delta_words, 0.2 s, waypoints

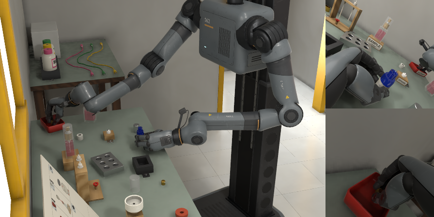R -474 859 1693, -34 94 1, -76 -28 59, 8, tips 17 33 123, 24 55 124, 6 59 124, -14 43 57. L -93 849 1524, -67 33 67, 71 1 71, 19, tips 16 -25 123, 25 -62 125, 6 -60 124, -14 -43 56. Base. Camera 884, -1 43 90, 100 1 0

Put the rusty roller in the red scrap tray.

R down 1 tipaway 0 open 3t500498500i500502500m500502500r500500499 L down 4 tipright 1 close 15t507455479i498529486m500520490r500501500 B500500501
